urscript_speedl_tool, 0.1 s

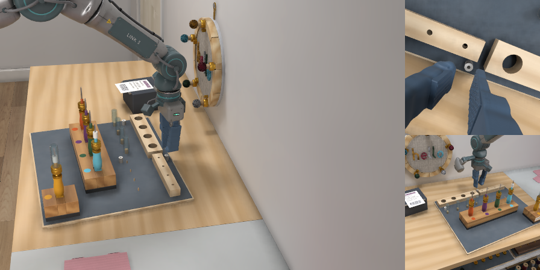R -67 765 1250, 0 100 -1, -41 0 91, 22. Base. Camera 822, 2 51 86, 100 -4 0

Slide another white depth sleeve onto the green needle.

speedl(in_tool([-0.009, 0.005, 0.022, 0.00, 0.00, 0.00]), a=5)
rq_move(193)
set_base([0.000, 0.000, 0.00])
